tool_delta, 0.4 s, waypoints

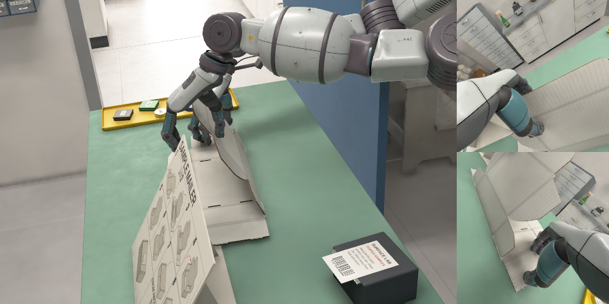R -109 792 1484, -1 100 -1, -70 -2 -72, 55, tips 22 21 153, 30 96 155, 6 97 154. L -123 639 1182, 15 99 3, 96 -15 24, 68, tips 23 -14 153, 30 -102 155, 6 -103 154. Base. Camera 1675, -5 50 86, 100 9 0

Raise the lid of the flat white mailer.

R500498516498500500509t500492501i500500500m500500500 L496458533506500500498t499499500i500500500m500500500 B500500500
